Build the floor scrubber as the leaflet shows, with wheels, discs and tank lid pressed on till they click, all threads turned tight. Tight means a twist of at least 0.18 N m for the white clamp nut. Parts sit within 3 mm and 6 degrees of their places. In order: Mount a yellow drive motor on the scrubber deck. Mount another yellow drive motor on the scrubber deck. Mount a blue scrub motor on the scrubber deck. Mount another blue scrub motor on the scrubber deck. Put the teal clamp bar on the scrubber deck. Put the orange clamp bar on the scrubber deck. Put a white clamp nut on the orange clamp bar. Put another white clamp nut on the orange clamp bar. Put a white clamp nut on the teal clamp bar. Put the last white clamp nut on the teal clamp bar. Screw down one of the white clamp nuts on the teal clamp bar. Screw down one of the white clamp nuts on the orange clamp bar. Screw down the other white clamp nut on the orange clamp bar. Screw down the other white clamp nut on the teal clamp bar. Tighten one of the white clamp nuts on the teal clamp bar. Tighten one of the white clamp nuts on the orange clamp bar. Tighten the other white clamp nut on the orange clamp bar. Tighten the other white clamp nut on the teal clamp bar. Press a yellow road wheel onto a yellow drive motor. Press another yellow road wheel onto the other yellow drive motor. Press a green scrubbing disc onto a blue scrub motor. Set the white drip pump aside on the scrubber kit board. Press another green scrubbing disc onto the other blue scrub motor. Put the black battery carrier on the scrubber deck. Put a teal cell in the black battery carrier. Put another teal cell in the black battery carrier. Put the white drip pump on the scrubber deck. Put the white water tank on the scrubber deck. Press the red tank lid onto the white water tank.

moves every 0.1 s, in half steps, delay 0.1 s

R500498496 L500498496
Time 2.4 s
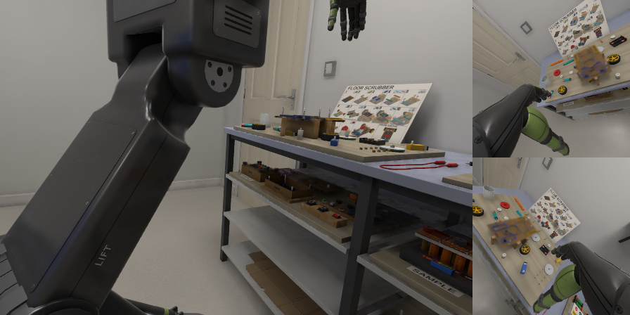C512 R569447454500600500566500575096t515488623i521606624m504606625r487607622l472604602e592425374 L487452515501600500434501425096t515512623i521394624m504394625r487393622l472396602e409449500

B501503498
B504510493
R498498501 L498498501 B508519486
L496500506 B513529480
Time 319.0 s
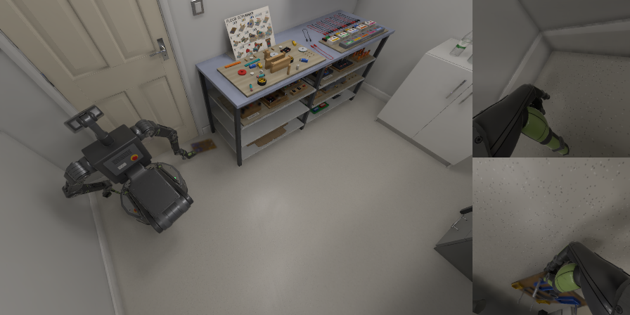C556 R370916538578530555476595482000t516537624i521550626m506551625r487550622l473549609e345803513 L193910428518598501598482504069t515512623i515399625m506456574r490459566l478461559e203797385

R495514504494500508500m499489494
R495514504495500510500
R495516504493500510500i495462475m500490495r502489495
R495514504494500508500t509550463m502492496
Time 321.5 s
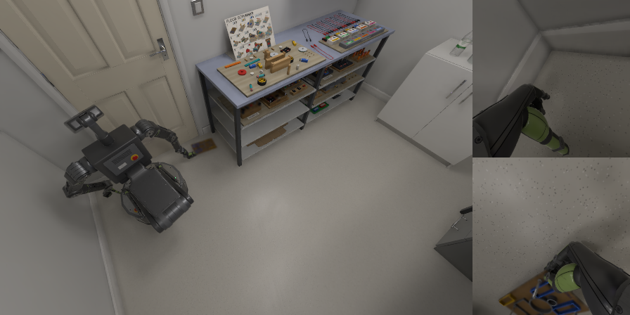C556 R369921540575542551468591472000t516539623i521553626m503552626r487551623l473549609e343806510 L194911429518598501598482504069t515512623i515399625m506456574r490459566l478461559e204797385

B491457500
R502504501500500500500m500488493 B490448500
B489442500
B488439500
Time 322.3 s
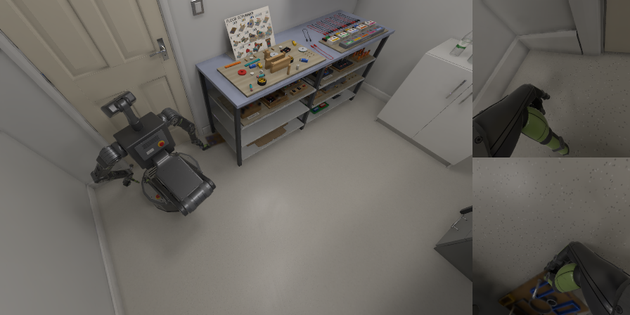C556 R407922568576542550469591472000t516539623i521553626m504552626r487551623l473549609e379806535 L232910456517598501598482504069t515512623i515399625m506456574r490459566l478461559e240797411

B493465500
B495476500
B498489500
hold
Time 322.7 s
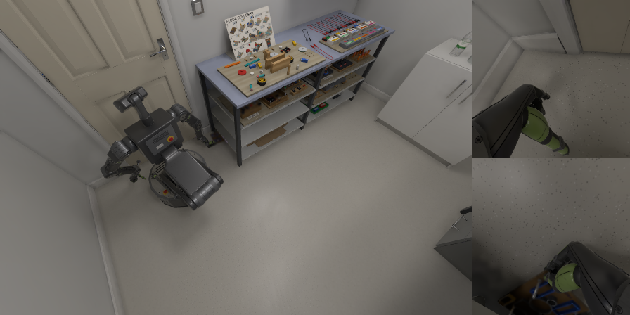C556 R419922576576542550469591472000t516539623i521553626m504552626r487551623l473549609e392806545 L244910465517598501598483504069t515512623i515399625m506456574r490459566l478461559e254797421

hold
Rt505547468m500489494r503485492
hold
Rr502487493
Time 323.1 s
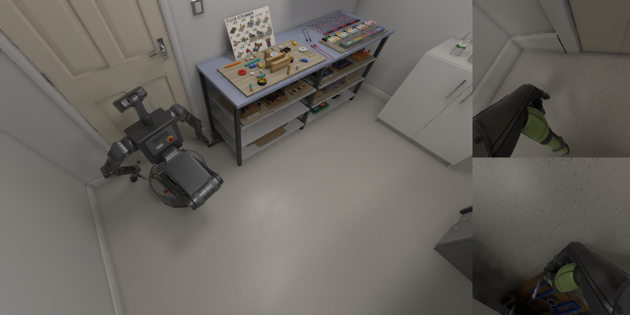C556 R418922576576542550469591472000t516539623i521553626m503552626r490551623l473549609e393806545 L243910464518598501598482504069t515512623i515399625m506456574r490459566l478461559e254797421

Rm502491495r499491495
hold
Rm502490495r500489494
Rt505547469m501488494r501487493
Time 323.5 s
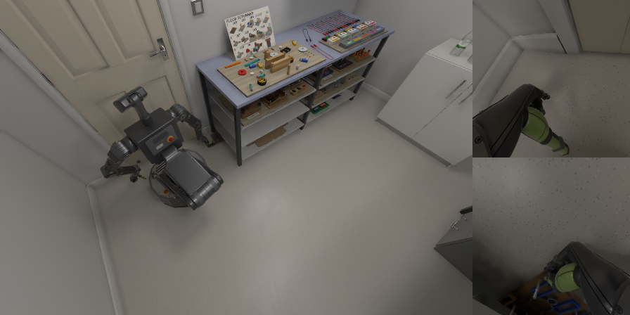C556 R418922576576542550469591472000t515539623i521553626m504553626r488552623l473549609e393806545 L243910465518598501598482504069t515512623i515399625m506456574r490459566l478461559e254797421

R500498500500500500500
Rr503485492
B499497500
Rm502490494r502487493 B499495500
Rr499491495 B498493500
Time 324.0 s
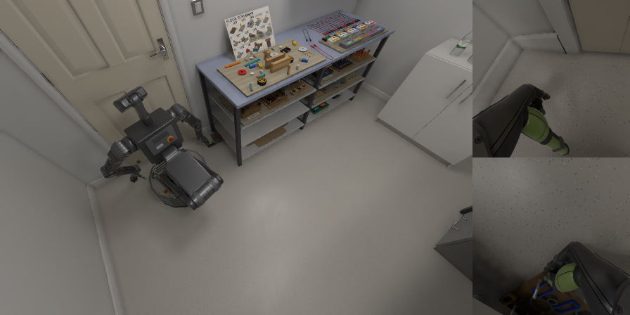C556 R419922576576541550469591472000t515539624i521553626m503552626r490552623l473549609e393806545 L244910465518598501598482504069t515512623i515399625m506456574r490459566l478461559e254797422

B498491500
Rm500488494r501487493 B498489500
B497488500
Rt506547469r503486492 B497487500
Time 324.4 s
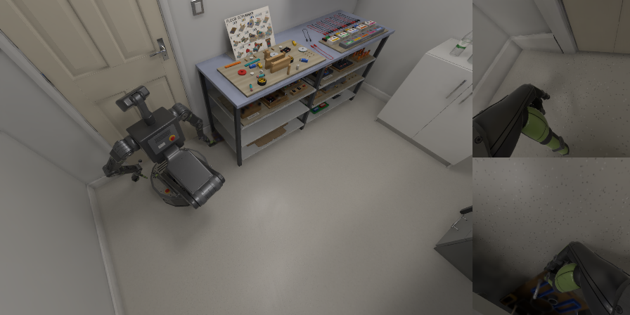C556 R422922579576541550469591472000t515539624i521553626m504553626r487552623l473549609e396806548 L247910467518598501598482504069t515512623i515399625m506456574r490459566l478461559e257797424

Rm501489494r505484492 B496485500
Rr504485492 B496485500
B496485500
Rm503492495r507484491 B497485500
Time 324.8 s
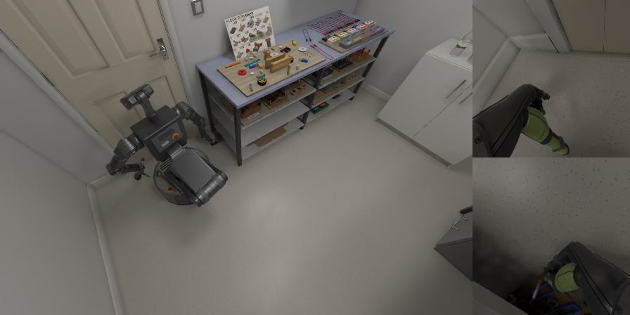C556 R427922582576541550469591472000t515538624i521553626m502551626r484549622l473549609e401806551 L252910470518598501598482504069t515512623i515399625m506456574r490459566l478461559e263797427

B497485500
B497486500
Rt505548468m501490494r505486492 B497487500
B497488500
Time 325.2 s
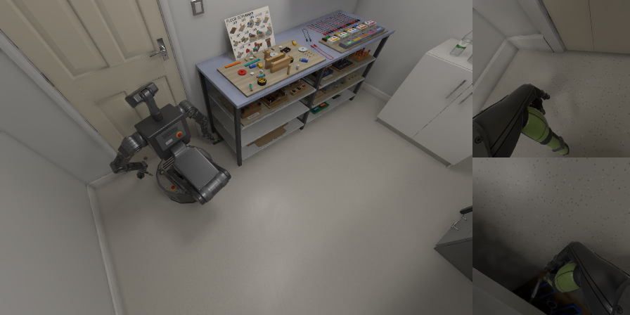C556 R433922586576541550469591472000t516538624i521553626m504551626r486548622l473549609e407806555 L258910474518598501598482504069t515512623i515399625m506456574r490459566l478461559e268797431

B497489500
B498491500
B499494500
B499496500
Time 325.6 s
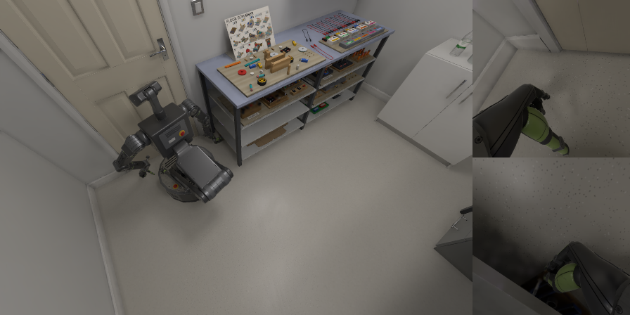C556 R437922589576541550469591472000t516538624i521553626m504551626r485548622l473549609e411806558 L262910477518598501598482504069t515512623i515399625m506456574r490459566l478461559e272797434

hold
hold
hold
R500498500500500500500
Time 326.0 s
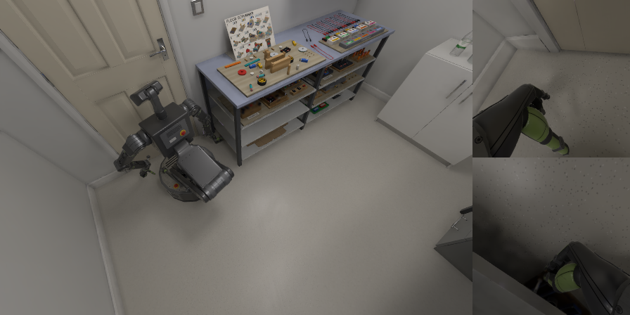C556 R438922589576541550469591472000t516538624i521553626m504551626r485548622l473549609e412806558 L263910477518598501598482504069t515512623i515399625m506456574r490459566l478461559e273797434

R500498500500504500500
R499500498501506502500
R501500498501506502500
R501500498499506502500
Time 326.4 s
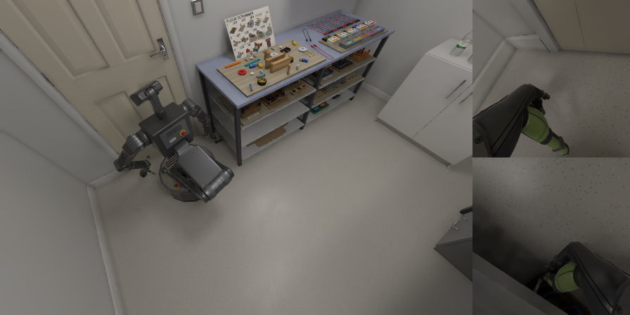C556 R438921589577541549469591473000t516538624i521553626m504551625r485548622l473549609e411807558 L262910477518598501598482504069t515512623i515399625m506456574r490459566l478461559e273797434

R502500499499506502500t504548468i496459473m501491495r505486492
R502500499501508502500
R501500498501508502500m501490495r504487493
R501498498501508502500r501491495
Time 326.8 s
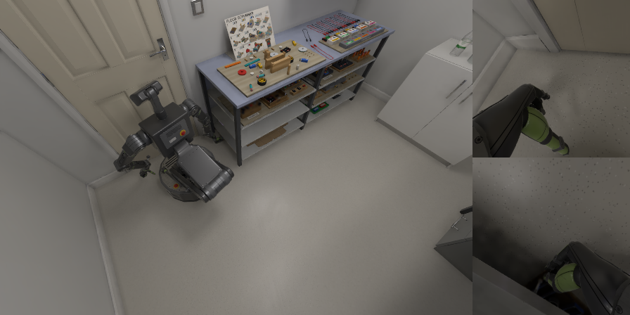C556 R438922589579541545467591474000t516538624i521553626m505551625r488549622l473549609e411807557 L262910477518598501598482504069t515512623i515399625m506456574r490459566l478461559e273797434

R501498498500508500500
R500498500498508501500m500489494r502489494
R499500498499508502500
R502500499501508502500
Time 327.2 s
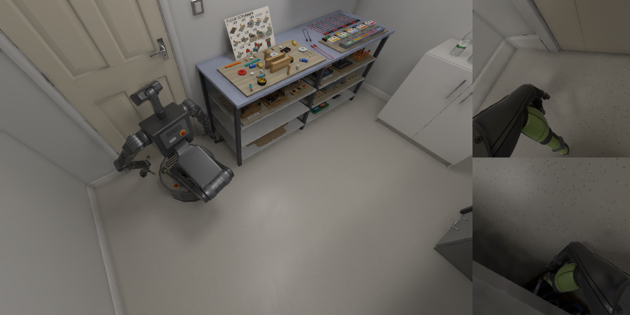C556 R438922588581541541466591475000t516538624i521553626m506552626r487550622l473549609e410807557 L262910477518598501598482504069t515512623i515399625m506456574r490459566l478461559e273797434

R501500498501506502500m498488493r504486493
R501498498501506502500
Rm500489494r505485492
Rm503494497r506485491
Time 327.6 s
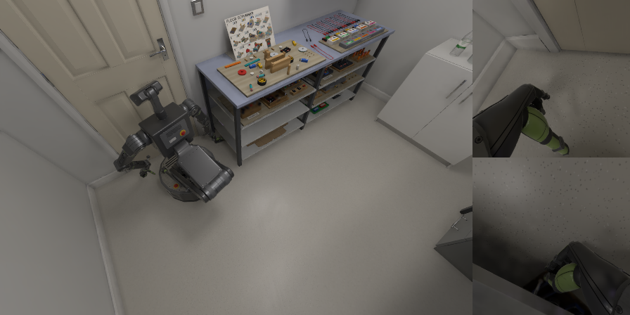C556 R439922587583541538465591477000t515538624i521553626m501551625r485548622l473549609e410808556 L262910477518598501598482504069t515512623i515399625m506456574r490459566l478461559e273797434

Rr505486492
Rm502491495r503488494
Rr502490494
R500500500r501491495
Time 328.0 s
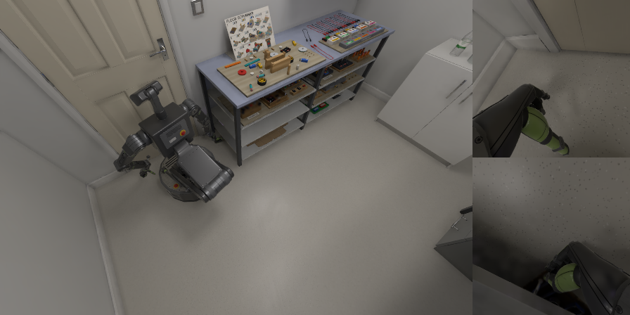C556 R439921587583541537465591478000t516538624i521553626m504551626r489549622l473549609e410808556 L262910477518598501598482504069t515512623i515399625m506456574r490459566l478461559e273797434

Rm500489494r500492495
B498500500
B496501500
Rm503491495 B495501500
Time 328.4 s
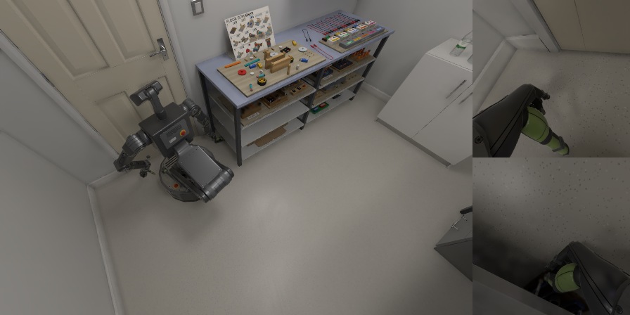C556 R439922587583542537465591477000t515538624i521553626m502552626r489551623l473549609e410808556 L263910477518598501598482504069t515512623i515399625m506456574r490459566l478461559e273797434

B493502500
B492502500
Ri496460474m501488494r501489494 B490502500
B489502500
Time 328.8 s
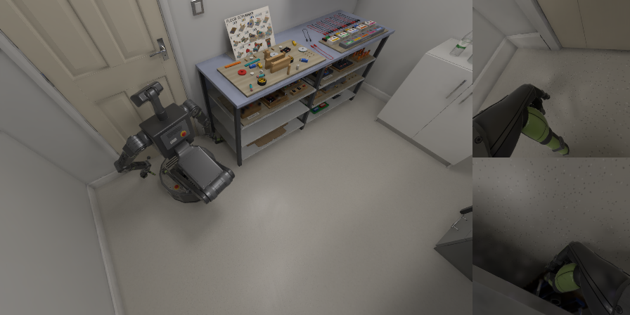C556 R440922585583542537465591478000t515539624i521553626m504553626r489553623l473549609e411808554 L264910475518598501598482504069t515512623i515399625m506456574r490459566l478461559e275797432

B488503500
B487503500
B486503500
B485504500
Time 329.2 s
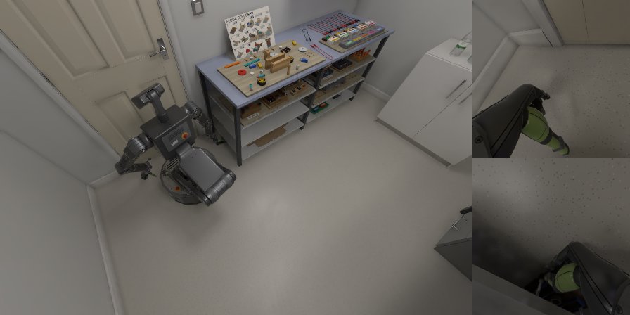C556 R443922580583542537465591478000t514539624i521553626m504553626r489553622l473549609e415808549 L267910470518598501598482504069t515512623i515399625m506456574r490459566l478461559e278797427

B484504500
R500498500501502502500 B484504500
B484504500
B484504500
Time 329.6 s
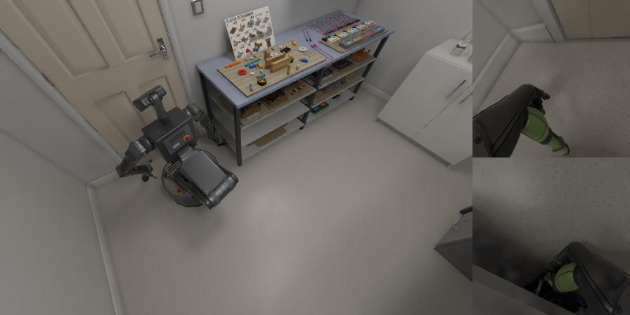C556 R447922575583542537464591478000t514539624i521552626m504553626r489553622l473549609e419808544 L271910465518598501598482504069t515512623i515399625m506456574r490459566l478461559e282797422

B484503500
Rt506547469m501487493r501490495 B485503500
B486503500
B486504500
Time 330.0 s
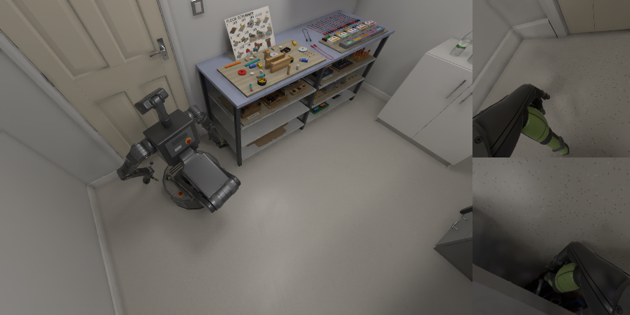C556 R451922569583542537464591478000t515539624i521552626m505553626r489553622l473549609e423807538 L275910459518598501598482504069t515512623i515399625m506456574r490459566l478461559e286797416

Rt506547469m498486492r500490495 B487503500
B488503500
B490502500
Rt507547469r502489494 B491502500
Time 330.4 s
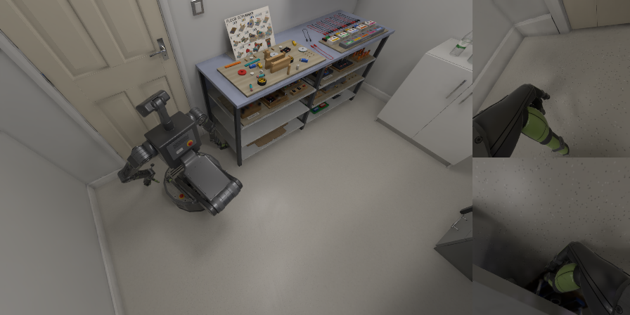C556 R454922564583542537464591478000t515539624i521552626m506553626r488553622l473549609e426807533 L278910454518598501598482504069t515512623i515399625m506456574r490459566l478461559e289797411

B492502500
B494502500
Rr500491495 B496501500
B497500500
